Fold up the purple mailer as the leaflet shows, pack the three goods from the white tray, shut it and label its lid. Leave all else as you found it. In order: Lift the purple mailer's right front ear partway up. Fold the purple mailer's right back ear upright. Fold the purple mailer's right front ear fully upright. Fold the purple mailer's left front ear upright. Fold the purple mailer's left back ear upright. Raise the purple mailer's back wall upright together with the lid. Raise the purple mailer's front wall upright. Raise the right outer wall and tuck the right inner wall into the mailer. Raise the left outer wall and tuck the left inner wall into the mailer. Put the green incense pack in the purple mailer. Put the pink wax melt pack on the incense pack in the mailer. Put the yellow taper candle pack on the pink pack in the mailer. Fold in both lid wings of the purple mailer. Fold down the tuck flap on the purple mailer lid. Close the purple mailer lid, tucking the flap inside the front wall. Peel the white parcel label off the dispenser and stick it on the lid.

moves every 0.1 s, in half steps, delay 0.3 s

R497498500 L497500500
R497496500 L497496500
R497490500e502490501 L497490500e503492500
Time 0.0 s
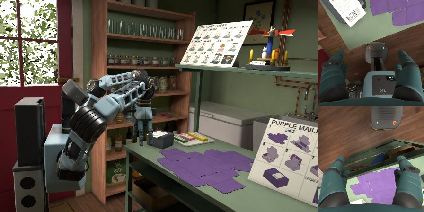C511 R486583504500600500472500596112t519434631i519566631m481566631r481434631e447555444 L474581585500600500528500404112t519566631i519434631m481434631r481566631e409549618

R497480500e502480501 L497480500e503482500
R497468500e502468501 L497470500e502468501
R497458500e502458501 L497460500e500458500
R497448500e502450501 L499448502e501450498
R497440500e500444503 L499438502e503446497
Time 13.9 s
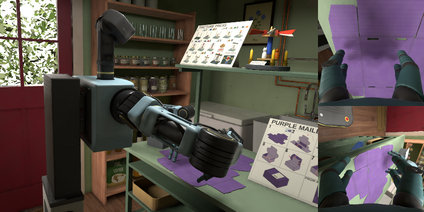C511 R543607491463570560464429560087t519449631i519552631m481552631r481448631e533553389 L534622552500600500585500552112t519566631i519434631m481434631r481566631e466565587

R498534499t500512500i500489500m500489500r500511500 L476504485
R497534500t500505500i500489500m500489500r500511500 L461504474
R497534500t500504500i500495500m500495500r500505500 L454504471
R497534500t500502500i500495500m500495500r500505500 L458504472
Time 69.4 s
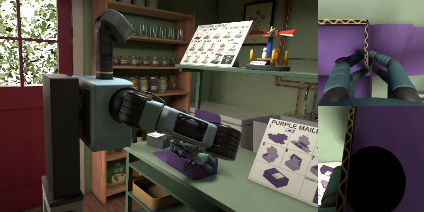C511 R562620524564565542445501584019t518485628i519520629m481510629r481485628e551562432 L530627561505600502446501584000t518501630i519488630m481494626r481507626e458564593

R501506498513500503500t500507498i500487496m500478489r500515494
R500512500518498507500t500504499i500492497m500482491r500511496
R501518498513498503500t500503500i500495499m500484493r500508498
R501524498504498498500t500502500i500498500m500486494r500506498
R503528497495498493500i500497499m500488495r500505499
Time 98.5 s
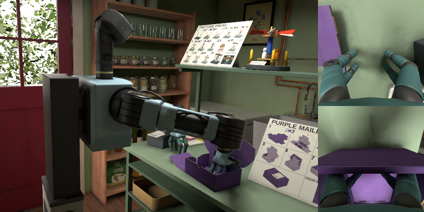C511 R571627503501600500414501449043t519470631i519530631m481531631r481470631e553553431 L531626587504600495449506586059t519538631i519462631m481462631r481538631e453561597

L534438440472500484500
Rt500499500m500497501 L538436435470502482500i500493500m500493500
L543434426470502482500i500490501m500491501
Rm500497501 L551436414467502477500i500491500m500491500
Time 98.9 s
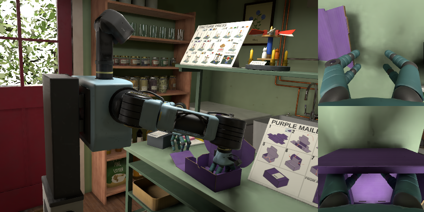C511 R571627503500600500414500449044t518470631i519530631m481531631r481470631e553553431 L534621581509599487449516585052t519538631i519469630m481469631r481538631e454560597

L558444400464502468500i500493500m500493500
L567462389465502464500i500495500e514522483
L571484382469502462500m500496500
Ri500504500 L567502389479502469500
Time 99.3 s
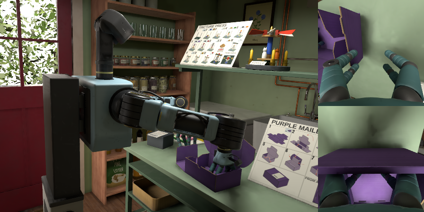C511 R571627503500600500414500448044t518470631i519530631m481531631r481469631e553553431 L542610568520593469453536580059t519538631i519462631m481462631r481538631e455560596

L557518404494500479500m500502500
L545524427511498491500m500503500
Rm500497500 L529528448527496500500i500500501m500504500
Ri500502501 L518524468533496505500i500502501
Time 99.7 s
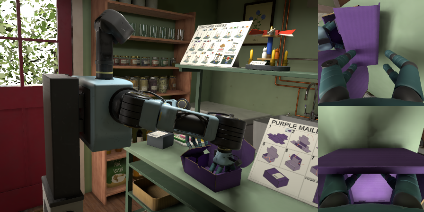C511 R571627503500600500414500448045t518469631i519530631m481531631r481469631e553553431 L554607549536581455463557573062t519538631i519459631m481458631r481538631e459565592

Ri500501501 Li500504501
L504508495513498503500i500506500
Ri500500501 Li500507500
Rt501500500 Li500507500
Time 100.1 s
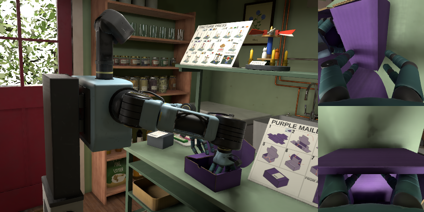C511 R571627503500600500414500448047t518469631i519533631m481530631r481469631e553553431 L559611540537586466462547580065t519538631i519456631m481461631r481538631e466565587

Rr500501500 Li500507500
Ri500499500 Li500507500
hold
Rt500500501i500498501
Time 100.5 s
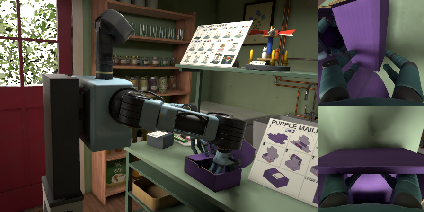C511 R571627503500600500414500448047t519469631i519532631m481530631r481469631e553553431 L559611540537588469461544581062t519538631i519459631m481462631r481538631e468564586

Li500505499
Li500504499
Ri500497500m500498500
Li500502500
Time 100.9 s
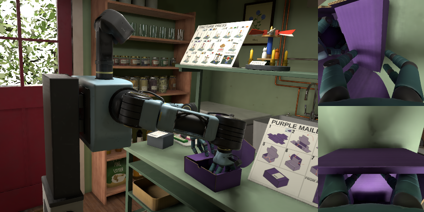C511 R571627503500600500414500448047t519469631i519532631m481530631r481469631e553553431 L559611540537588469461544581059t519538631i519463631m481462631r481538631e468564586

L501500498
Ri500497500 L501502496509498502500t500495500i500506500m500505500r500495500
Ri500496500 L504506490529494504500i500505500
Rt500501500 L503510484550490504500t500495500m500505500r500495500
L501514480565484498500t499500500i500505500m500505500r500501500
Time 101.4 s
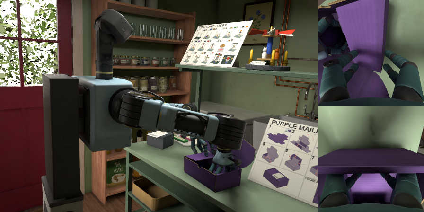C511 R571627503500600500414500449047t519469631i519532631m481530631r481470631e553553431 L559611540537588469461544581057t519538631i519464631m481462631r481538631e468564586

Ri500495500m500499500 L499516483570482492500t500501500m500505500r500501500
L496518489564480484500i500505500m500505500
L494520498555484476500i500499500m500505500e529490467
Ri500494500 L495524503543488469500i500499500m500505500e512500484
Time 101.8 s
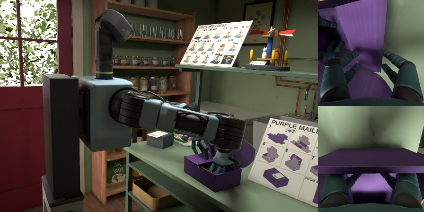C511 R571627503500600500414500449047t519469631i519532631m481530631r481470631e553553431 L559613539536593492457525587050t519533631i519467631m481467631r481534631e473561582

L495526506533494465500m500505500
Rr500499500 L495526506525498466500m500505500
L495524506519500469500m500505500
Ri500493499 L495520506516502472500m500505500
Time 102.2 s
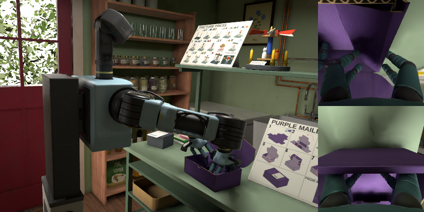C511 R571627503500600500414500449047t519469631i519532631m481530631r481470631e553553431 L558616538546585526449501586050t519534631i519468631m481472631r481535631e478559576

L493516508513502479500i500500501m500505500
L493512508509500487500m500505500
Rt499502500 L495506509505500491500m500505500
Ri500497500 L496504507i500501500m500505500
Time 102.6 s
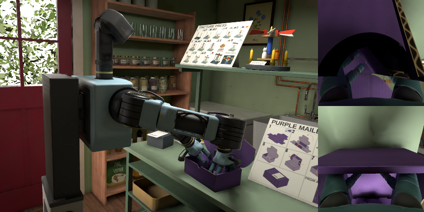C511 R571627503500600500414500449047t519469631i519532631m481530631r481470631e553553431 L558619540561570537449500586051t519534631i519467631m481477631r481535631e477562576

Ri500499501m500499501 L498502506501500498500i500501500m500501500r500499500
Ri500500501 Lt500491498i500514497m500513495r500486498
Rt500501500i500501501 Lt500480495i500530491m500527486r500470492
Ri500502501 Lt500472491i500542483m500538477r500459484
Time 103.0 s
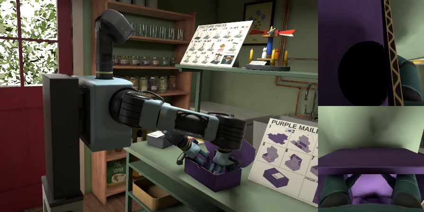C511 R571627503500600500414500449041t519470631i519527630m481531631r481470631e553553431 L557620541566564539449500586053t519534631i519465631m481481631r481535631e476563577

Lt500479493i500534485m500533479r500469486
Ri500503501 Lt500483494i500531485m500533480r500471486
Ri500504500 Li500527486r500471485
Ri500505500 Li500522489
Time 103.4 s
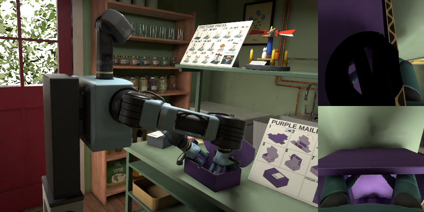C511 R571627503500600500414500449040t518470631i519526631m481531631r481469631e553553431 L557620541566564539449500586027t519522628i519479629m481489629r481519628e476563577

Ri500506500 Li500513493
Ri500506501r500500501 Lt500487494i500509496m500527481r500476487
Rt500499501 L497502503498500496500t500492497i500503500m500522487r500482492
Rm500500501 L495504506497500492500t500495499i500498502m500518491r500486495
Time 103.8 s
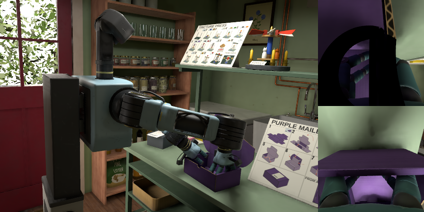C511 R571627503500600500414500449041t518470631i519527631m481530631r481469631e553553431 L557620541565564540449499586004t519514627i519495624m481496628r481515628e476563577

L495510506t500497499i500495502m500515492r500489496
Rt501498500 L496516507t500497499i500494502m500514493r500491497
L498522506498502496500t500498500i500494502m500514493r500492497
Ri500504501r500501500 L498526506t500499500i500500499m500513494r500494498
